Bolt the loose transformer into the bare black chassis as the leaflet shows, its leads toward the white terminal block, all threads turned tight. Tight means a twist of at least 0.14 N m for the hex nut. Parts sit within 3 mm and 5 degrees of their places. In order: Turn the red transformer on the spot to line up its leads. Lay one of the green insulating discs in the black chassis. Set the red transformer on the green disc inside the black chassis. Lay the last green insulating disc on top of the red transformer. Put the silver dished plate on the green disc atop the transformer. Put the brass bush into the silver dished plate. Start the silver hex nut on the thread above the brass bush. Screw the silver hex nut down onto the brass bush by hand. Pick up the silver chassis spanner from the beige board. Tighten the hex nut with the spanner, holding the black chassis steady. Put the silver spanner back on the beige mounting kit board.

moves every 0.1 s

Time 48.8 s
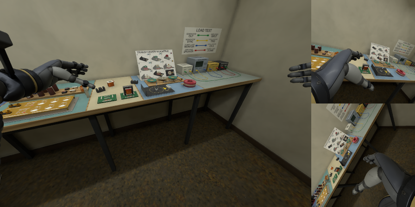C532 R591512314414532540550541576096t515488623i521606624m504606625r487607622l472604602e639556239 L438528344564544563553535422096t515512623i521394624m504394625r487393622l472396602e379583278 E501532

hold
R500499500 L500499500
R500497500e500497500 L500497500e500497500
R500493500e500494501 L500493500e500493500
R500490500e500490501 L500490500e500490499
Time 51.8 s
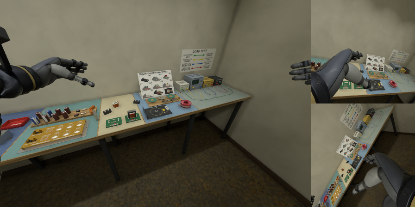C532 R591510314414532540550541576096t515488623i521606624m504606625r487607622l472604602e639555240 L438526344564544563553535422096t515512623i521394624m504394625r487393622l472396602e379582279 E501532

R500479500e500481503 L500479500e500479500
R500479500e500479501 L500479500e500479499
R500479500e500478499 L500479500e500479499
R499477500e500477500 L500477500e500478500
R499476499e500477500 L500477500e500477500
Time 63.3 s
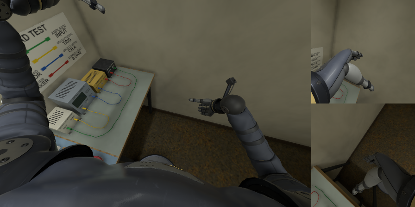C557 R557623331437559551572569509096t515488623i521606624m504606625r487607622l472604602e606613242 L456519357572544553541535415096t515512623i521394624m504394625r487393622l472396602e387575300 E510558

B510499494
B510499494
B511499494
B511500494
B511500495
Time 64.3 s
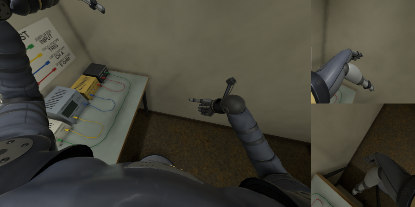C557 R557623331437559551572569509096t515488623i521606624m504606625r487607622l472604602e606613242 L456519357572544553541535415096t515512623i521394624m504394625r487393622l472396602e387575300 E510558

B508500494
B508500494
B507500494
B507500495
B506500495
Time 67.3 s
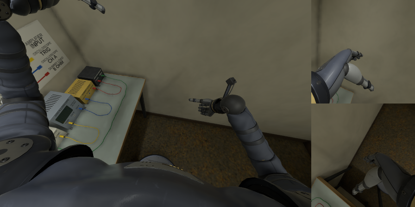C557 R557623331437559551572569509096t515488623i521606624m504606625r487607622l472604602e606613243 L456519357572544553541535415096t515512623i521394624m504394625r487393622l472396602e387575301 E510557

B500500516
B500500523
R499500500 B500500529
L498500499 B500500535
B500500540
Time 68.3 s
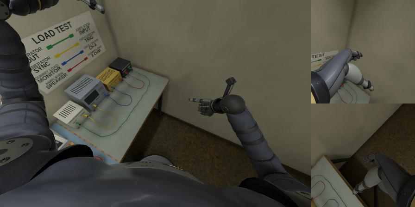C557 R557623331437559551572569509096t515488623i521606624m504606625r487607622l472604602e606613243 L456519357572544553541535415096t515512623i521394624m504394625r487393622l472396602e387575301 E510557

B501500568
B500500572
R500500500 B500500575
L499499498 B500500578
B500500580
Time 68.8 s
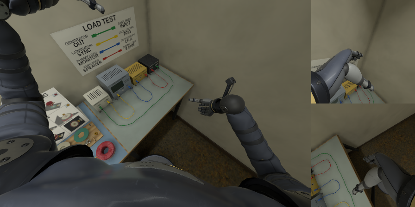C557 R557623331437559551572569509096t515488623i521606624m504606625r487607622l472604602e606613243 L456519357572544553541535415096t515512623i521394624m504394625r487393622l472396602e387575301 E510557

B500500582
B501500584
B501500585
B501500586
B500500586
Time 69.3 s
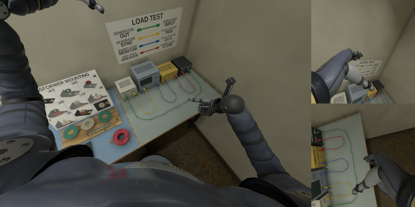C557 R557623331437559551572569509096t515488623i521606624m504606625r487607622l472604602e606613243 L456519357572544553541535415096t515512623i521394624m504394625r487393622l472396602e387575300 E510557

B500500585
B500500584
B500500582
R500500500 B500500580
B501500578
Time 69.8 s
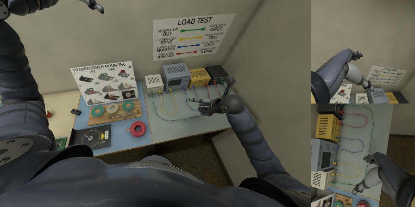C557 R557623331437559551572569509096t515488623i521606624m504606625r487607622l472604602e606613246 L456519357572544553541535415096t515512623i521394624m504394625r487393622l472396602e385575297 E510557

B501500576
B500500573
B500500568
B500500564
B500499560
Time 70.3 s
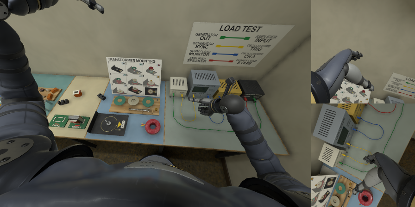C557 R557623331437559551572569509096t515488623i521606624m504606625r487607622l472604602e606613243 L456519357573544553541535415096t515512623i521394624m504394625r487393622l472396602e387575301 E510557

B500499556
R501500499 L501500500 B501499550
B501499545
R501500500 B500499540
L501500500 B500499534
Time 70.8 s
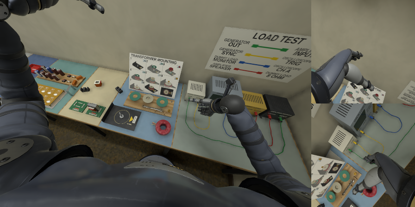C557 R557623331437559551572569509096t515488623i521606624m504606625r487607622l472604602e606613243 L456519357572544553541535415096t515512623i521394624m504394625r487393622l472396602e387575300 E510557

B500499528
L501500500 B500499522
R501500500 L502500501 B500499516
R502500499 B500499509
hold
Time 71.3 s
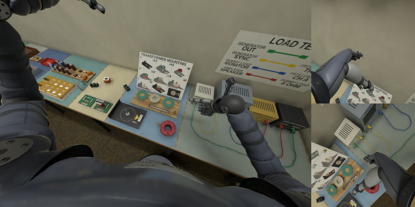C557 R558623331437559551572569509096t515488623i521606624m504606625r487607622l472604602e607613243 L456519357573544553541535415096t515512623i521394624m504394625r487393622l472396602e387575301 E510557

hold
B500500500
Lt500501499i500498499
Lt500508497i500491496m500495498r500498499
Lt499515492i500484491m500490494r500492495l499495497
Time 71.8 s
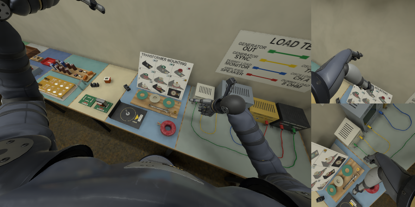C557 R558623331437559551572569509096t515488623i521606624m504606625r487607622l472604602e607613242 L456519357572544553541535415096t515514622i521394624m504393625r487393621l472396602e387575301 E510557

Lt501520487i500478485m500481487r500485490l499489492
Lt502518486m500481486r500483488l498482484
Lt500510490i500489489l499486487
Lt499506494m500493494r500492494
Lr500494495l499496495
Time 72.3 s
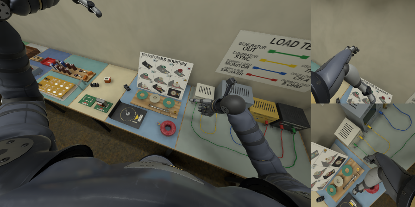C557 R558623331437559551572569509096t515488623i521606624m504606625r487607622l472604602e606613242 L456519357572544553541535415096t515536607i521371608m504371609r487374608l470378587e387575301 E510557

Li500501501m500501501r500498498l500499499
L503507498500503501500t500496504i500506505m500505504r500505504l501504505
L509517494500508503500t500495505r500505504
L514527491500512505500i500506505m500505504r500504504
L517534489501515506500t500496503i500504503m500504504r500502502l501501501
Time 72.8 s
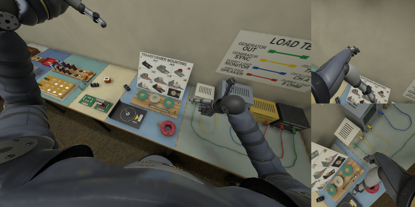C557 R558623331437559551572569509096t515488623i521606624m504606625r487607622l472604602e606613242 L459524355575546547533536413096t515532610i521376612m504374612r487376610l471381590e386580297 E510557

L518538488501516507500m500503503
L519539488501517507500m500501500
L520539488501517507500t500497502i500503502m500501500
L520539488500517507500t500499501i501500500
L520539488500517507500t500499501i500502501m500501501
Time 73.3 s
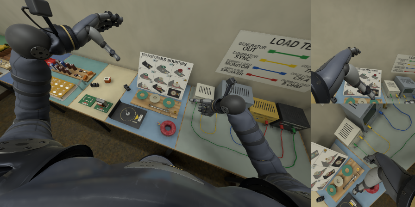C557 R558623331437559551572569509096t515488623i521606624m504606625r487607622l472604602e607613242 L470548347579557521496539408096t515528614i521380615m504378615r487377611l471381591e386592286 E510557

L520539489500517507500t500495502i500503501m500503501
L520539489500517507500t500500499i500499499m500499500
L520539488501517507500t500501499m500499500
L520539488501517507500e507512495
L521539488501517507500e509511499
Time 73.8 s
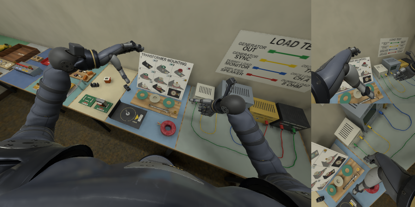C557 R558623331437559551572569509096t515488623i521606624m504606625r487607622l472604602e607613242 L481570340574567497462538415096t514527614i521379614m504378615r487377611l471381591e388599281 E510557

L521539488500517507500e510510501
L521539488500517507500
L521539488501517507500
L521539488501516507500
L521538488501516507500
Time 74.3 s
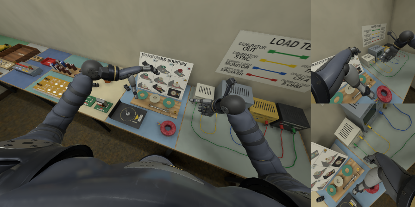C557 R558623331437559551572569509096t515488623i521606624m504606625r487607622l472604602e607613242 L491590333562575478436532431096t514527614i521379614m504378615r487377611l471381591e395604283 E510557

L521539488501517508500
L521539487501517508500
L522539487501517507500
L522539487501516507500
L521539487501516507500
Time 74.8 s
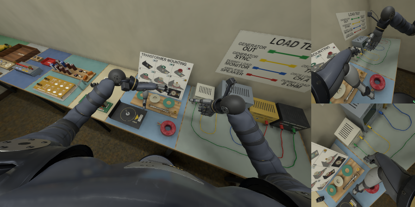C557 R558623331437559551572569509096t515488623i521606624m504606625r487607622l472604602e606613242 L503614325539583461412521458096t514527614i521379614m504378615r487377611l471381591e405608289 E510557

L521538487501517507500
L522539487501517507500
L522539487501516507500
L522539487501516507500
L522541487501516507500
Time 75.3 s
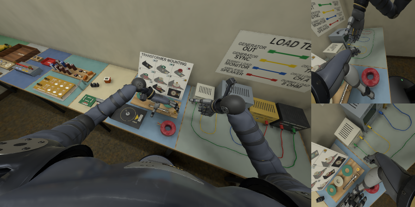C557 R558623331437559551572569509096t515488623i521606624m504606625r487607622l472604602e606613242 L513633318516587454402511485096t514527614i521379614m504378615r487377611l471381591e420612295 E510557

L521543487501516507500
L517546489501513505500
L513548492501509504500
L507543495500506502500
L503533498
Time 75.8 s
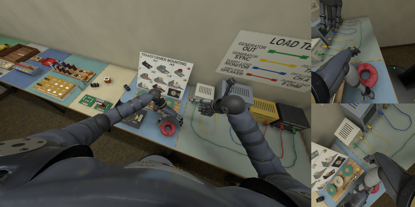C557 R557623331437559551572569509096t515488623i521606624m504606625r487607622l472604602e606613242 L522660312495588453401500511096t514527614i521379614m504378615r487377611l471381591e435615296 E510557

L501521499501500500500
hold
hold
L500499500500500500500
hold
L500501500t501496503i500503503m500505504r500505504l500505504
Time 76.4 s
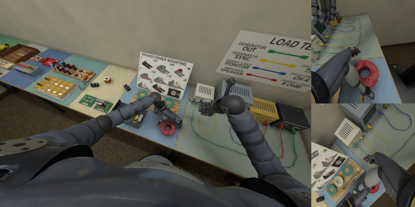C557 R558623331437559551572569509096t515488623i521606624m504606625r487607622l472604602e606613242 L522665312495588453401500511096t514527614i521379614m504378615r487377611l471381591e436616295 E510557

L500507500
L499513500i500504503m500506504r500506504l500504504
L499518500i500506504m500506504r500506504l500503503
L499519500t500499501i500506504m500506504r500506503l500504504
L499516500t500498501i500505503m500506503r500505503l500505504
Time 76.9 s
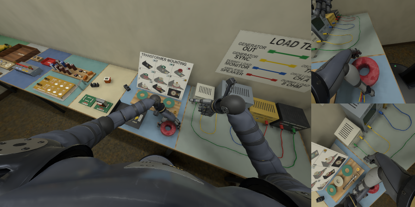C557 R558623331437559551572569509096t515488623i521606624m504606625r487607622l472604602e606613242 L522673312495588453401500511096t515523617i521385619m504386622r488386618l471388597e438617294 E510557

L499511500t500497501i500506503m500506503r500505503l500504503
Lt500496502i500506503m500506502r500504503l501507505
Lt500496502i500502501m500505502r500505503l501507505
Lt500497502i500499499m500505501r500506501
L499501500t500495503i500499499m500499500r500506501l500503502
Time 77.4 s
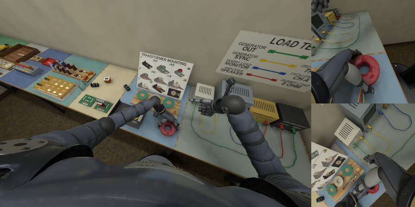C557 R557623331437559551572569509096t515488623i521606624m504606625r487607622l472604602e606613242 L522675312495588453401500511096t515518620i521389621m504394625r488393622l473398604e439618294 E510557

Lt500495503m500499500r500505500l500504502
L499500500500499500500t500493502i499504502m500504501r500501500l499498499
L499498500500494500500t500479504i499511503m500509501r500503501
L498497500500488500500t501467505i499517505m500513502r500505501
L497498500500484500500t503469504i499517505m500514502r500507502
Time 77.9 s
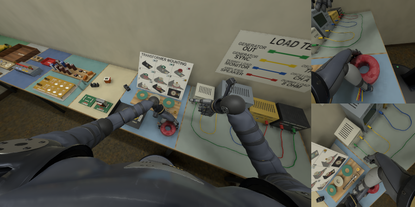C557 R557623331437559551572569509096t515488623i521606624m504606625r487607622l472604602e606613242 L521675312499588453400500503096t512512622i522391621m504393625r487396622l472398604e436619291 E510557

L497498500500482500500i499516504m500516501
L496499500500481500500t508473503m499516501r500507501l500501500
L496499501500481500500
L496499501500481500500t508473503i498516504
L496499501500481500500
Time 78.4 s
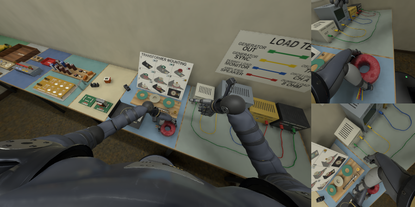C557 R558623331437559551572569509096t515488623i521606624m504606625r487607622l472604602e606613242 L520675312512588454403500475096t513510623i522390621m505392625r487397622l472399604e427622283 E510558

L496499502500481500500
L496498502500481500500i497518505m499517501r501507501
L496498501500481501500
L496499501500481501500t502475502i498520505
L496499501500481500500
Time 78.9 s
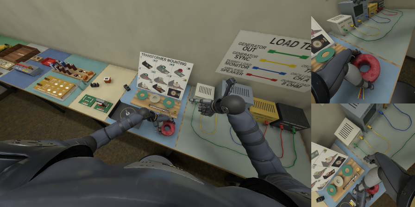C557 R558623331437559551572569509096t515488623i521606624m504606625r487607622l472604602e606613242 L519675312526588461417500445096t517510623i522388621m504391625r487396621l472399603e421624272 E510557

L496499501500482501500
L496499501499482501500
L496499501499481500500t500476502m499519501r502507502
L496499501500481500500
L495499501500481501500
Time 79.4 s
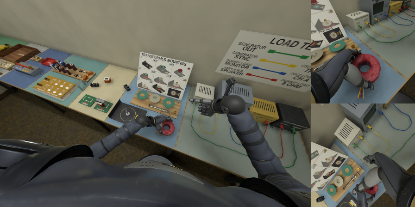C557 R557623331437559551572569509096t515488623i521606624m504606625r487607622l472604602e606613242 L518675313539588473441501419096t516510623i522389621m504391625r487396622l472399603e421627257 E510557

L496499501499481501500
L496499500499481500500
L496500500499481500500
L495500500499481501500e518502469
L495500500500481501500e516501475
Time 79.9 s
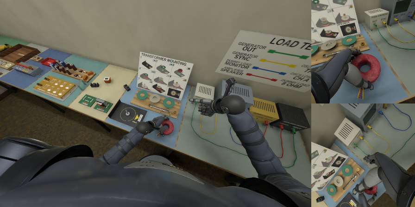C557 R557623331437559551572569509096t515488623i521606624m504606625r487607622l472604602e606613242 L516675314546588487471500404096t515510623i522389621m505391625r488396622l472399603e430630240 E510557

L495500500500481501500t501477502m499519502e516500476
L496500500499481500500e518499477
L496500500499481500500e520498478
L496500500499481500500e520497480
L496500500499481500500e521497481
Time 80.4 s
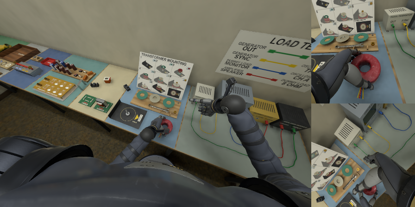C557 R557623331437559551572569509096t515488623i521606624m504606625r487607622l472604602e606613242 L515674314547588501500501400096t515510623i522389621m505391625r488396622l472399603e438629229 E510558

L496500500499481501500e521497483
L496500499499481501500e521496486
L496500499499481500500t501478502i497521505e520496488
L496500499499481500500e519497490
L497500499499481500500e518498494
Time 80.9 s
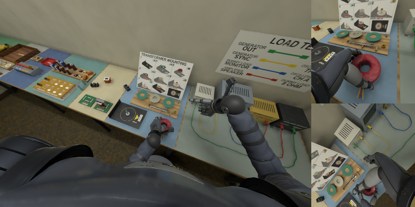C557 R557623331437559551572569509096t515488623i521606624m504606625r487607622l472604602e606613242 L513674315544588516532501405096t515510623i522389621m505391625r488397622l472399603e448627222 E510557

L497500499499481500500e516498497
L497500499499481500500e515498500
L497500499499482500500e513500503
L498502500499485499500e508502507
L498503500499489499500t501479502i497521505m499520501r501507501e504502509
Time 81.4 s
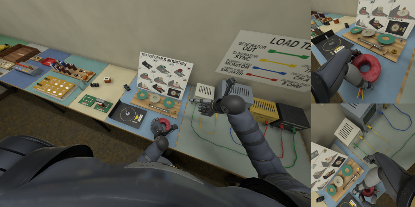C557 R557623331437559551572569509096t515488623i521606624m504606625r487607622l472604602e606613242 L512674316537588529560501420096t515510623i522389621m505391625r488397622l472399603e453627223 E510557

L498504500499493500500
hold
hold
L500500501500500500500
Lt497480502m499519502r501507501
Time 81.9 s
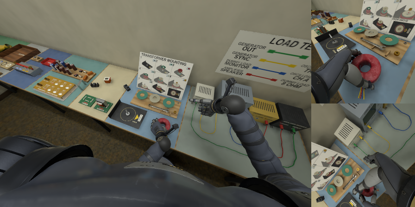C557 R557623331437559551572569509096t515488623i521606624m504606625r487607622l472604602e606613243 L512675316534588533566502425096t518510623i521390621m504392625r488398622l472399603e454627224 E510558

hold
hold
L500500500500500500500
Lt495479502r502507501
hold
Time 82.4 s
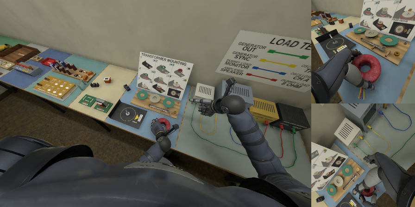C557 R557623331437559551572569509096t515488623i521606624m504606625r487607622l472604602e606613242 L512675316534588533566503425096t518511623i521390621m503393625r487398622l472399603e454627224 E510558

hold
L500500500500500500500
Lt494479502i500521505m501519501
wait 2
Lt493479502r503507501
L500501499t496490502i499510503m500510501r501503501
L499502499498500499500t501500500i499500500m499500500r499500500e496502504
L499503499t501501500i500498499m500498499r500499500l500498499e494502505
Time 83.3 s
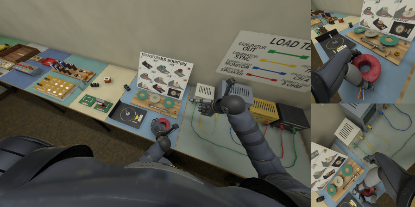C557 R558623331437559551572569509096t515488623i521606624m504606625r487607622l472604602e606613242 L512675316535588532566501425096t517512623i521389621m504392625r487397622l472399603e454628225 E510557

Lt501502499i500497498m500497498r500497500l500497498e496501503
Lt500502500i500497498m500497498r500496500l500495497
Lt499506497i500492494m500493495r500490496l500491494
Lt498514492i500488491m500491493r500487492l500489492
Lt499513492i500492494m500493495r500489493l500491493
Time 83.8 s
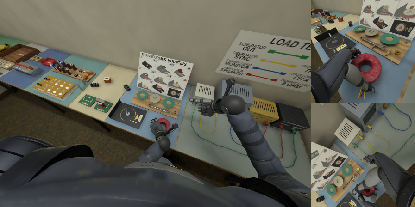C557 R558623331437559551572569509096t515488623i521606624m504606625r487607622l472604602e606613242 L512675316535588531566500425096t517518621i521383617m504386621r487390620l472391599e453628226 E510557

Lt498506495i500498499r500493495l500495496
Lt499500499i500504503
Lt499498501i500505504
hold
Lt500499500
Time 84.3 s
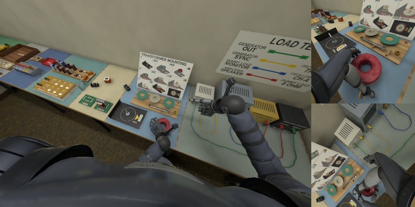C557 R558623331437559551572569509096t515488623i521606624m504606625r487607622l472604602e606613242 L512675316535588531566501425096t515526615i521381616m504381617r487381614l471384593e453628226 E510557

Lt500499500e496502504
L500494500e492503508
L499484500e490503510
L500473500e489504513
L500465500e488505518
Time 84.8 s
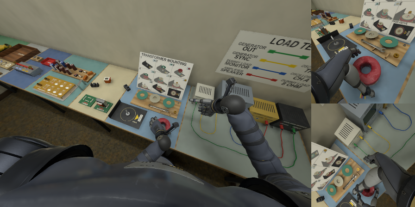C557 R558623331437559551572569509096t515488623i521606624m504606625r487607622l472604602e606613242 L512669316535588531566501425096t515525615i521382616m504381617r487381614l471384593e449629230 E510557

L500466500e489504521
L500473500e491503520
L500484500e494502515
L500493500e497501508
hold
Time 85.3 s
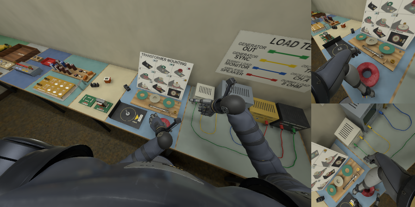C557 R558623331437559551572569509096t515488623i521606624m504606625r487607622l472604602e606613242 L512657315535588531566501425096t515525615i521382616m504381617r487381614l472384593e445631238 E510557

L500500500
hold
Rt516507501
Rt517515502
Rt515532503
Rt508532501
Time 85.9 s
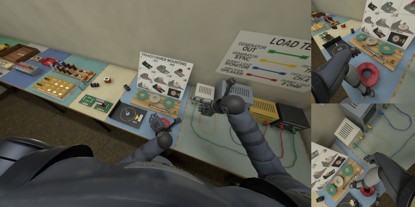C557 R558623331437559551572569509088t531503625i521606624m504606625r487607622l472604602e606613242 L512657316535588531566501425096t515525615i521382616m504381617r487381614l472384593e445631238 E510557

Rt506531498
Rt505531494
Rt505527492
Rt505518494
hold
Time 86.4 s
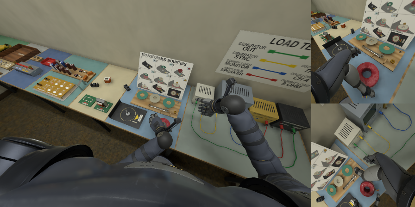C557 R558623331437559551572569509045t538545620i521606624m504606625r487607622l472604602e606613242 L512657316535588531566501425096t515525615i521382616m504381617r487381614l472384593e445631238 E510557

Rt503503498
Rt503501499
hold
Rt503500499
Rt507500498 Li500501501m500501500
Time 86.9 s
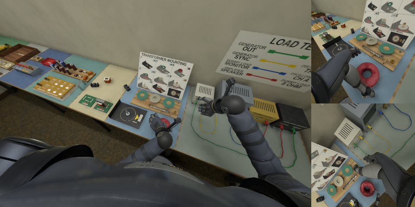C557 R558623331437559551572569509040t545550617i521606624m504606625r487607622l472604602e606613242 L512657316535588531566501425096t515525615i521382616m504381617r487381614l472384593e445631238 E510557

Rt519502492 Lt500498502i498503503m500517503r500509503l500502501
Rt520500493 Lt501494505i496508506m501554493r500542503l501519511
Rt520500491 Lt498489506i495511506m502568471r502572478l505558507
Rt519501489 Lt502489506i496510505m502554456r503566453l507573480
Rt518502487 Lt501493503m502525468l506555457
